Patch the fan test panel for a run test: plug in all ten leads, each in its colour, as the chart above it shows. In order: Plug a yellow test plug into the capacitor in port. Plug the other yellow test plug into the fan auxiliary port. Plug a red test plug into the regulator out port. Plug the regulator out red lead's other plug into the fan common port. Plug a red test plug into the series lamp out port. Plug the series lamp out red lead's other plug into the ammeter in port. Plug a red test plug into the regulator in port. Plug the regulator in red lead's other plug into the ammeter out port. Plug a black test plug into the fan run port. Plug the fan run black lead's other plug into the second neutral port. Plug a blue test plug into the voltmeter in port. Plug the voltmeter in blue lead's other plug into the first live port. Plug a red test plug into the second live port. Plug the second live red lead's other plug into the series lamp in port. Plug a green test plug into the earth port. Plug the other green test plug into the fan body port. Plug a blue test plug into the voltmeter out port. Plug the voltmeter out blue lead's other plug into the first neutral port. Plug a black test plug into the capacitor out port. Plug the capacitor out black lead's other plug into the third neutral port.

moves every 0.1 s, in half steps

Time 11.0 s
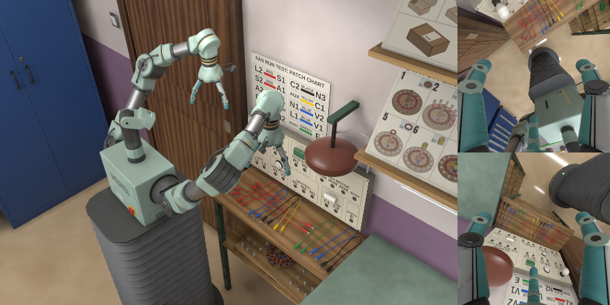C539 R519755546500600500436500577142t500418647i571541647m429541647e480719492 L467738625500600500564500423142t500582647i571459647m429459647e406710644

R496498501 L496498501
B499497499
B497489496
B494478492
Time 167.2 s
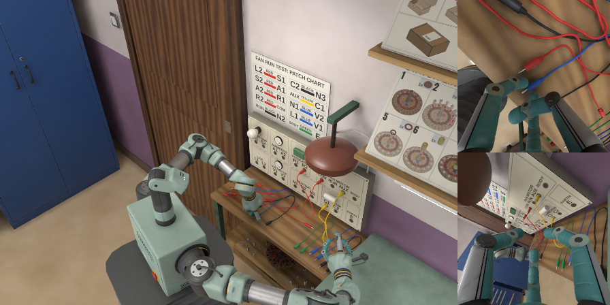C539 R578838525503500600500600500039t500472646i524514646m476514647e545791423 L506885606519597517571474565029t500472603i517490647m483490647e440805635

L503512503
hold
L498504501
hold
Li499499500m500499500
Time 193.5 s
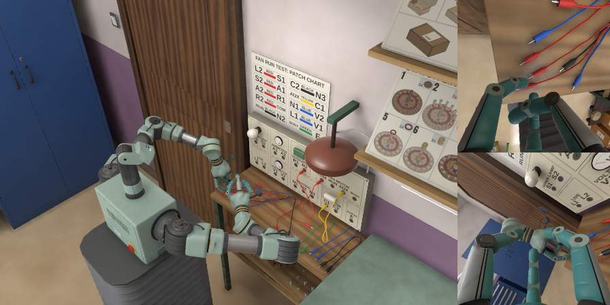C539 R486837610490486599499599514039t500472646i524514646m476514647e527815499 L471877645525597493593474473028t500472602i517491647m483491647e391800665

hold
hold
L499496498
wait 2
L499498498
L502502499
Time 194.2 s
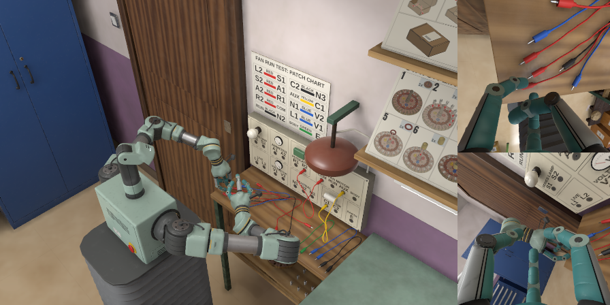C539 R486837610490486599499599514039t500472646i524514646m476514647e527816499 L471877645525597493593474473028t500472602i517491647m483491647e391800665

L506508498
L515520496500504500500
L526532494500506500500
L530542493
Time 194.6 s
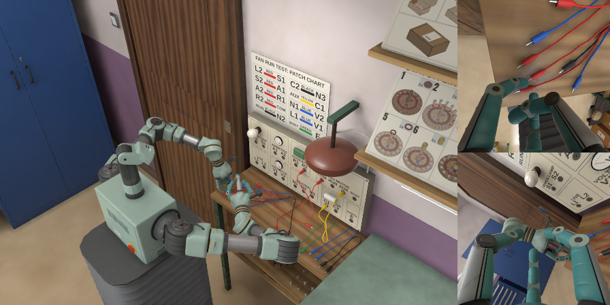C539 R486837610490486599499599514039t500472646i524514646m476514647e527816499 L473879645525597492592474472028t500472602i517491647m483491647e393801664

L527544495502504499500
L520538496502504499500
L510528497
L505518496
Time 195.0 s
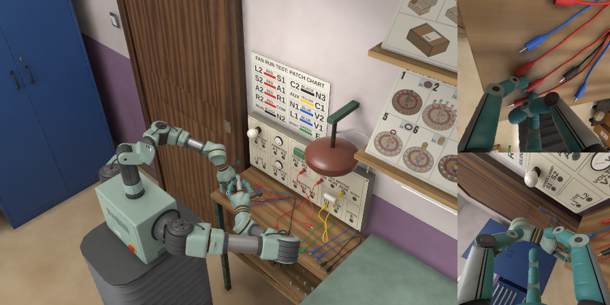C539 R486837610490486599499599514039t500472646i524514646m476514647e527816499 L477885644525597492592474470028t500472602i517491647m484491646e397805662

hold
hold
Li500499500m499498501
Lm499497501
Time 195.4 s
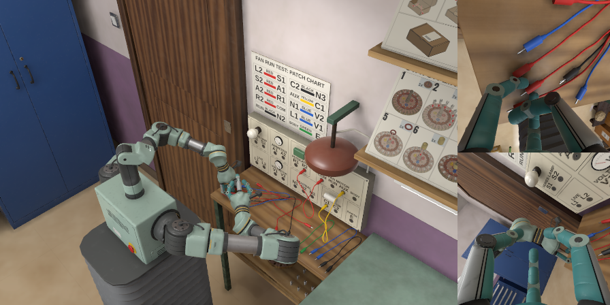C539 R486837610490486599499599514039t500472646i524514646m476514647e527815499 L478886644525597492592474469028t500472602i516491646m484491646e397806662

Li501498500m498497501
Lm498496502
Li486508495m514507495
Li485509494m514508494
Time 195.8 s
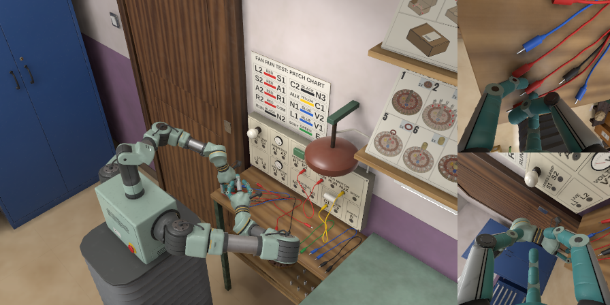C539 R486837610490486599499599514039t500472646i524514646m476514647e527816499 L478886644525597492592474469024t500472602i514491646m486492646e398806662

Li488507494m512507494
Li491501496m509502496
Li492499497m509500496
hold
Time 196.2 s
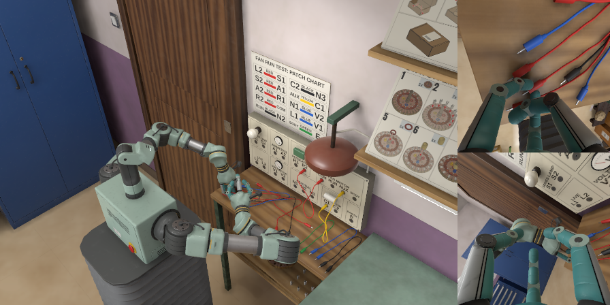C539 R486837610490486599499599514039t500472646i524514646m476514647e527816499 L478887644525597492592474469019t500472602i511497644m489496645e397806662

Lt500500499
Lt500500498m509500497
hold
hold
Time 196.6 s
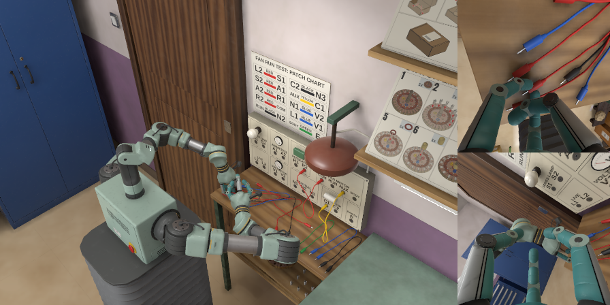C539 R486837610490486599499599514039t500472646i524514646m476514647e527815499 L478887644525597492592474469019t500472601i511496645m489496645e397806662

hold
L497492500
L497480500
L499458498502506499500
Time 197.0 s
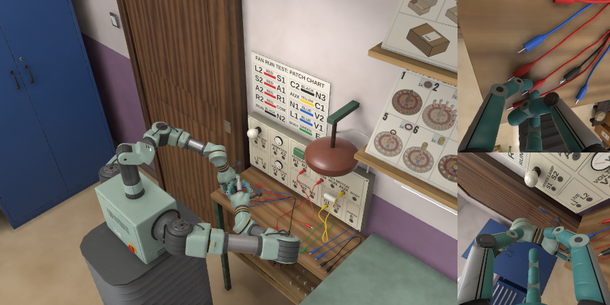C539 R486837610490486599499599514039t500472646i524514646m476514647e527816499 L477886644525597492592474469019t500472600i511496645m489495645e397806662

L501436494504514499500
L504414489510530497500
L507400484516548494500
R497496503 L509392480523566494500
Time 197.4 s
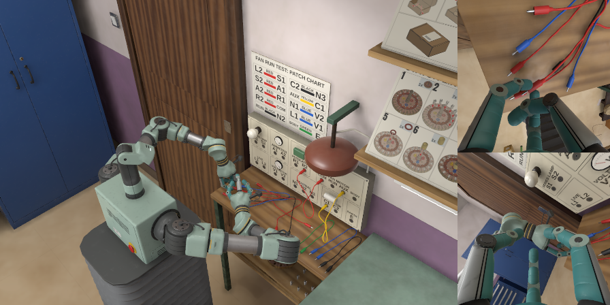C539 R486837610490486599499599514039t500472646i524514646m476514647e527816499 L478874643525596493585474454019t500472600i511495645m489495645e397799663

R495496507 L511390475526578491500
R494494518 L509392477528584490500
R490494529 L509392480528588487500
R488492539 L506394485526590484500
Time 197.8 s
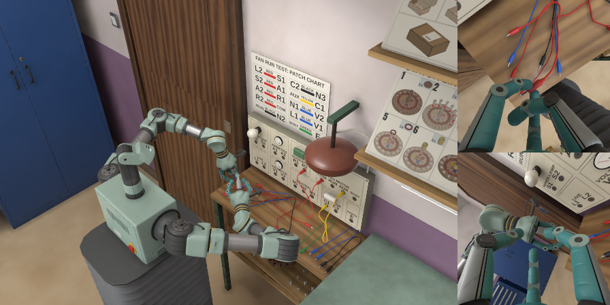C539 R485836613490486599499599514039t500472646i524514646m476514647e527816501 L480858640528596496557480420019t500472600i511495645m489495645e398787662

R487494547 L504394489524588482500
R487500553 L499398493522584479500
R486508558 L499406493520578481500
R487520563 L499424496516562484500
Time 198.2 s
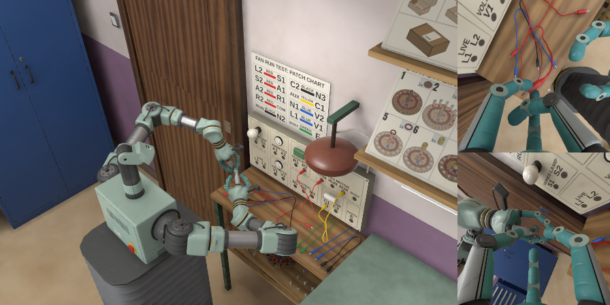C539 R484837621490486599499599514039t500472646i524514646m476514647e526817508 L481844639535593493516486402019t500472601i511495645m489495645e394779662

R490526563e485522567 L499444496511546488500
R492528553e486520558
R495522541 L499482498502514496500
R495514525
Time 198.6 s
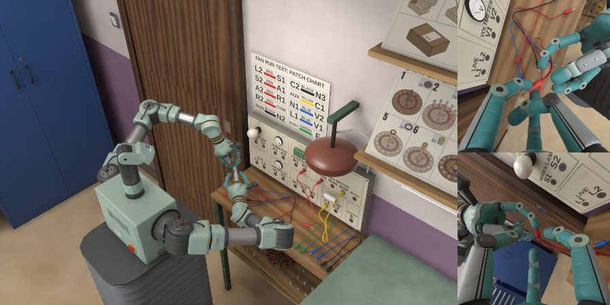C539 R483841629490486599499599514039t500472646i524514646m476514647e524820517 L481839639538592491501490401019t500472600i511495645m489495645e391776662

hold
hold
hold
hold
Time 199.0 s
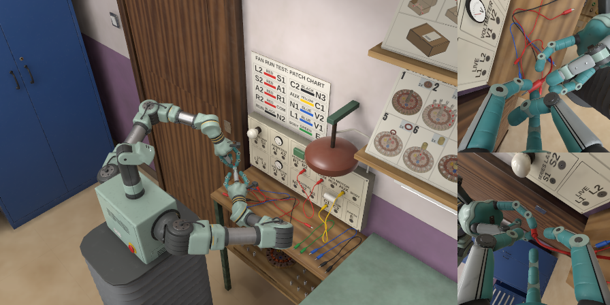C539 R483842630490486599499599514039t500472646i524514646m476514647e524821519 L481838639538592490500489401019t500472600i511495645m489495645e391776662

hold
R500496503t500504500i496498500m504498500
R499496508503498500500m505497500
R500496516506496501500t500504500i496498500
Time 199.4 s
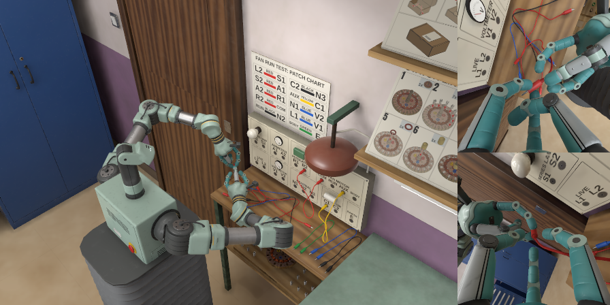C539 R483841631490486598499599514032t500476646i521512647m480512647e524821519 L481838639538592490500489401019t500472600i511495645m489495645e391776662

R499496521507496502500t500504500i496498500m505497500
R499496521507496502500t500504500i496498500m505497500
R498496517506496501500t500504500i496498500m505497500
R500496510t500504500i496498500m505497500
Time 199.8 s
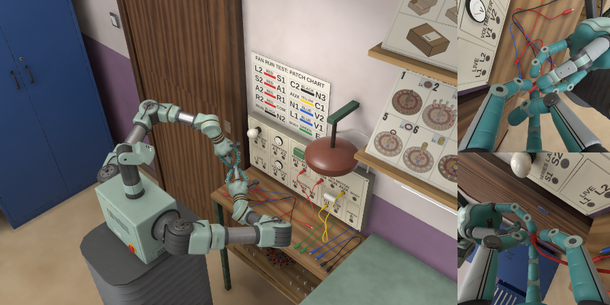C539 R483841634488482598498598517021t500481646i517510647m485508647e523822521 L481838639538592490500489401019t500472600i511495645m489495645e391776662

Rt500504500i496498500m505497500
Rt500504500i496498500m505497499
Rt500504500i496497500m505497499
Rt500504500i496497500m501500499
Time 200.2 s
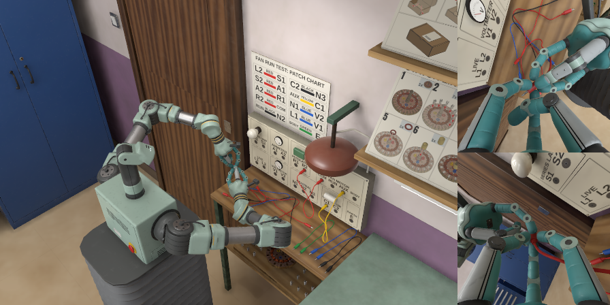C539 R483841634487482598498598518011t500486646i513507647m490506647e523822522 L481838639538592490500489401019t500472601i511495645m489496645e391776662

Rt500504500i495497500
Rt500501500i498499499m502499499
Rt500508496i489494493m513492493
Rt500514491i481489486m521487486
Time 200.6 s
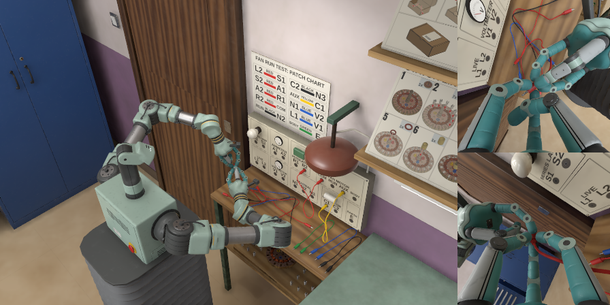C539 R483841634487482598498598518007t500488646i511506646m491505646e523822522 L481838639538592490500489401019t500472600i511495645m489496645e391776662

Rt500515491i480488486m521488486
Ri481489487
hold
Rt500515492i480489487
Rt500515491i480489486m521488485
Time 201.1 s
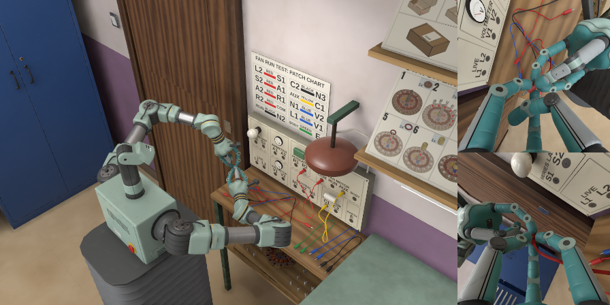C539 R483841634487482598498598518006t500488646i510506646m491505646e523822522 L481838639538592490500489401019t500472600i512495645m489496645e391776662

Rt500516491i479488485m522488485 Lt500500502i507496500m493496500
Lt500501500i508495499m492495499
Rt500517490i478488484m523487484 Li508495499m492495499
Ri477487484 Lt500500499i505496500m494496500
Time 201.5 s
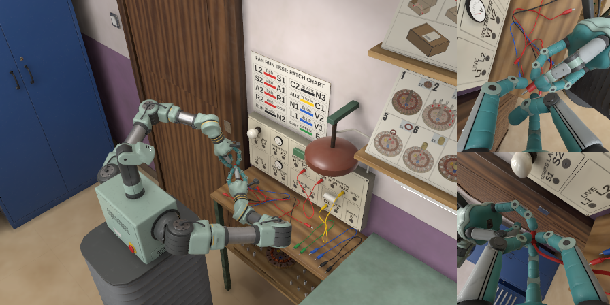C539 R483841634487482598498598518006t500488646i510506646m491505646e523822522 L481838639538592490500489401030t500473601i519490644m482491644e391776662

Rt500518490i477487483m523487483 Li500499502m499499502
Rt500518489m524487482 Li498500502m502500502
Ri476487482 Lt500500501i497501502
Rt500519488m525486481
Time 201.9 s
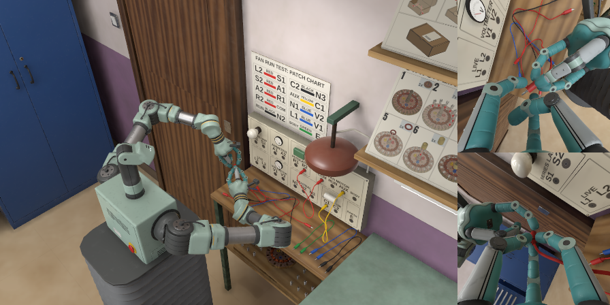C539 R483841634487482598498598518006t500489645i510506646m492505646e523822522 L481838639538592490500489401030t500472601i518490646m483491646e391776662

Ri475486481 Lt500500502
Rt500519488i474486480m526485480
Ri474485480
Rt500520488i473485479m527485479
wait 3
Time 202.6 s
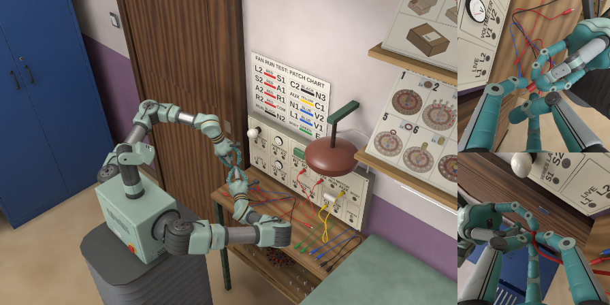C539 R483841634487482598498598518005t500489645i510506646m492505646e523822522 L481838639538592490500489401029t500472603i517490647m483491646e391776662

L497486505
R496494498 L494474515
R497482497501502502500 L486460527500496503500
R495466494501504502500 L478456536498492504500
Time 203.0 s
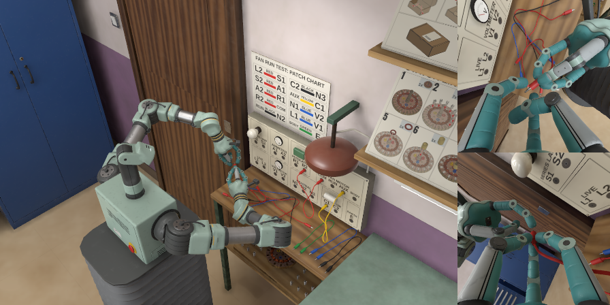C539 R483841634488482598498598518005t500489645i510506646m492505646e523822522 L481836640538592490500489401029t500472603i517490647m483491646e390775662

R495434491503508500500 L467462538498486507500
R491406486503510500500e511450501 L457474536498482510500
R490380485503514500500 L450486531499478511500
R489366483503516500500 L446494526499476514500
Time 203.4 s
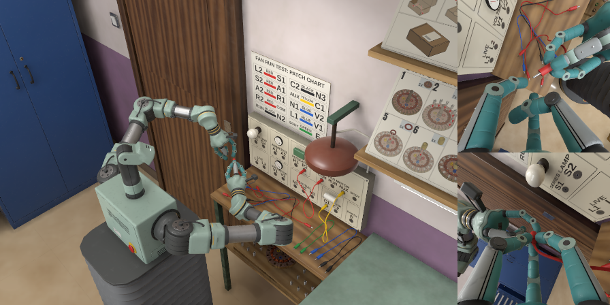C539 R483830633492480598498598519005t500489645i510506646m492505646e524817521 L475832646535593492509488401029t500472603i517490647m483491646e385772663

R487362482502516499500 L447498523500474516500
R487368482502516499500e508424509 L447500523501474517500
R493392488500518500500e504436515 L447500523503472519500
R497426497498524501500e497462528 L447498523505472519500
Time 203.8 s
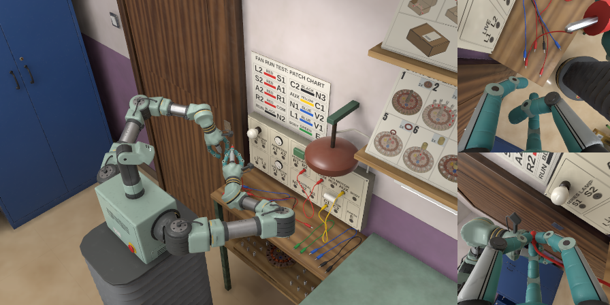C539 R482810631500480598500598520005t500489645i510506646m492505646e526806522 L468832650528596496523490403029t500472603i517490647m483491646e382770663

R509474514495538504500e483500558 L447500523507472521500
R518518532489554506500 L450498524507472521500
R530552548484572508500 L448500525506472523500
R537572560479584509500 L448500522508472525500
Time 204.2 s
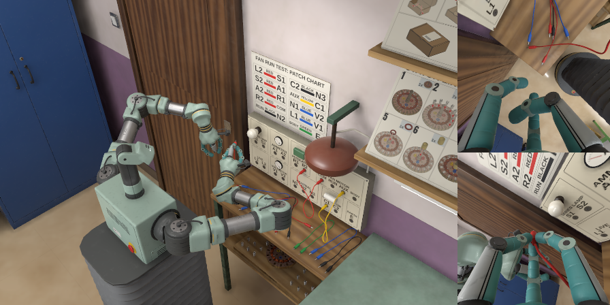C539 R485809634523483596502599517005t500489645i510506646m492505646e522808532 L460832654518598502537496407029t500472603i517490647m483491646e380766663

R541582565478590511500 L447500523512470527500
R542586566478590511500 L448500522515470527500
R546586565481578508500 L448498522516470528500
R552582563484564508500e402570589 L450500521516468528500
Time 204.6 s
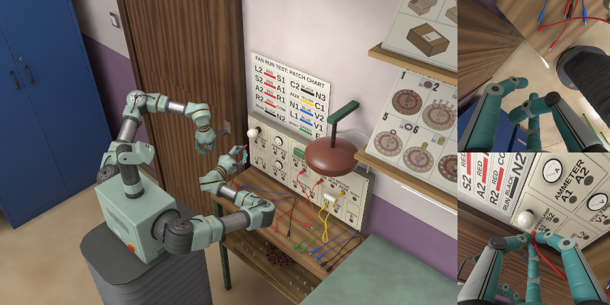C539 R492822644563495578501600505005t500489645i510506646m492505646e507827551 L451833658503599510550507414029t500472603i517490647m483491646e380762661

R558574561489542506500e436528561 L451498520517468527500
R561564558e464502541 L456500519518470524500
R555550548498512501500e484488524 L463498515515476521500
R542534535 L472498510513482515500
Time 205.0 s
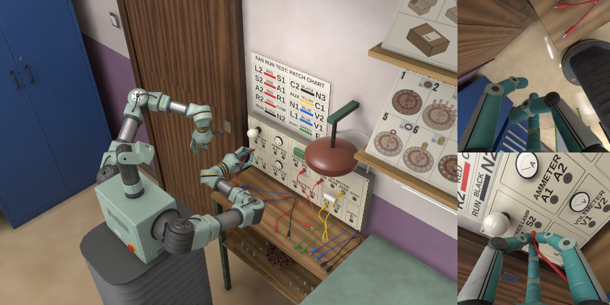C539 R501832653576500565500600500005t500489645i510506646m492505646e499830559 L444833661488598517561521424029t500472603i517490647m483491646e383759659

R527520520 L481498505509488511500
hold
hold
hold
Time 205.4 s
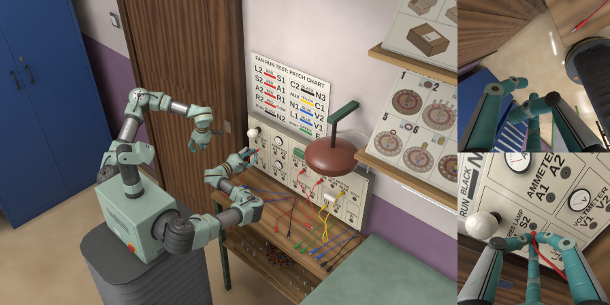C539 R504835656576500565500600500005t500489645i510506646m492505646e498829560 L442833663483597520564526428029t500472603i517490647m483491646e384758658

L500496497500500500500
hold
hold
hold
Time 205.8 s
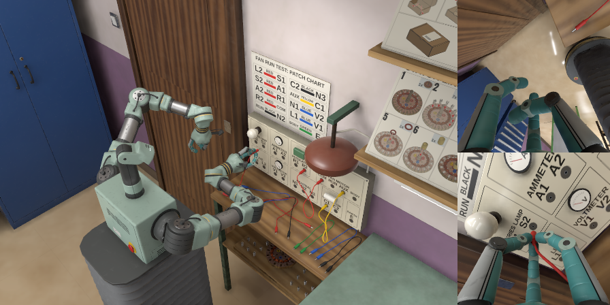C539 R504835656576500565500600500005t500489645i510506646m492505646e498829560 L442833663483597520564526428029t500472603i517490647m483491646e384758658

L499498496
R501496494 L501498494
hold
hold
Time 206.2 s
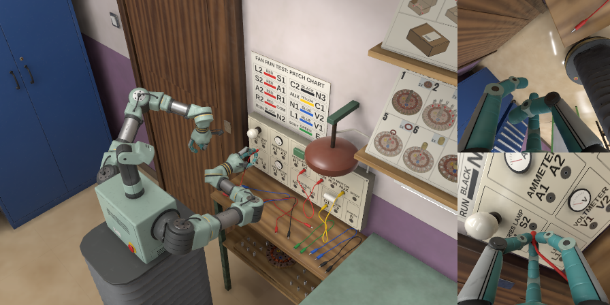C539 R504835656576500565500600500005t500489645i510506646m492505646e499829560 L442833662483597520564526428029t500472603i517490647m483491646e384758658

hold
hold
R505498503
R510498509
R517498517
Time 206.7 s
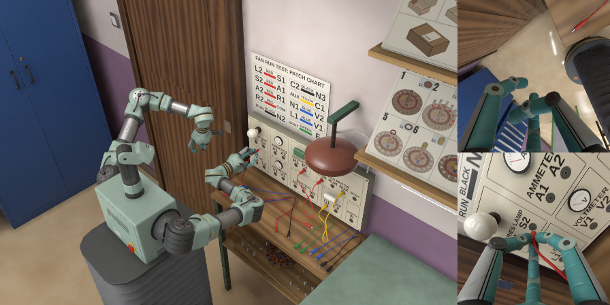C539 R505835657576500565500600500005t500489645i510506646m492505646e499829560 L442833662483597520564526428029t500472603i517490647m483491646e384758658

R522498521
R522498521
R524498519
R522496518
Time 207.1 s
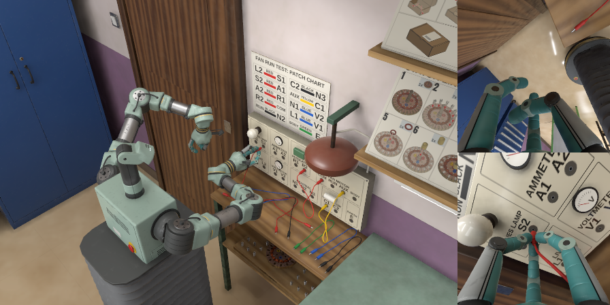C539 R508836660576500565500600500005t500489645i510506646m492505646e498827562 L442833662483597520564526428029t500472603i517490647m483491646e384758658

R521496516
R521496516
R524498516
R521498513
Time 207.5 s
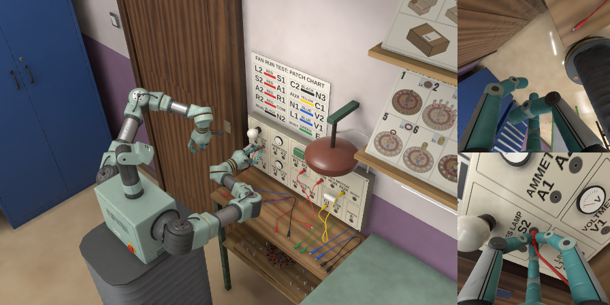C539 R510835662576500565500600500005t500489645i510506645m492505646e498825563 L442833662483597520564526428029t500472603i517490647m483491646e384758658

R521498513
hold
hold
hold
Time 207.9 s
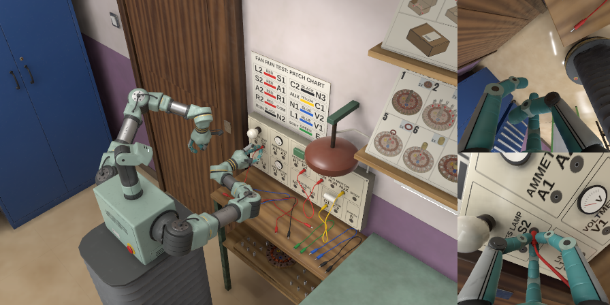C539 R510835663576500565500600500005t500489645i510506645m492505645e497825563 L442833662483597520564526428029t500472603i517490647m483491646e385758658

hold
hold
hold
R511498501
R503498495
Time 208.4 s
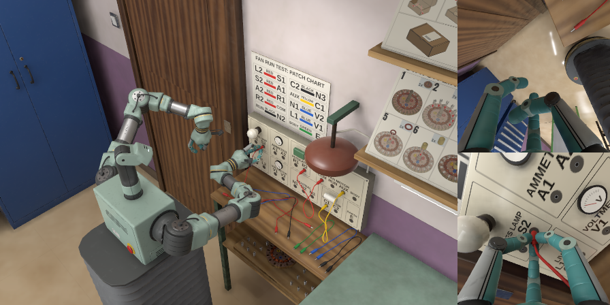C539 R510835663576500565500600500005t500489645i510506645m492505645e497825563 L442833662483597520564526428029t500472603i517490647m483491646e385758658

R502498493
hold
hold
hold
